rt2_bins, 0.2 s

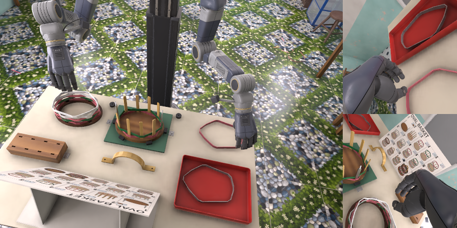R 429 -232 217, 0 0 -100, 87 49 0, 17, tips 15 31 124, 21 63 126, 4 63 125, -13 63 121, -28 66 109. L 440 408 56, -3 18 -98, -98 -18 0, 17, tips 15 -31 124, 21 -63 126, 4 -63 125, -13 -63 121, -28 -66 110. Base. Camera 977 170 813, -63 -5 -77, -16 98 7

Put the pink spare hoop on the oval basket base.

0 128 128 128 128 128 128 210 128 128 128 128 128 128 128 128 128 128 128 128 128 128 128 127 128 116 127 128 128 209 128 128 128 128 128 128 128 128 128 128 128 128 128 128 128 128 128 128
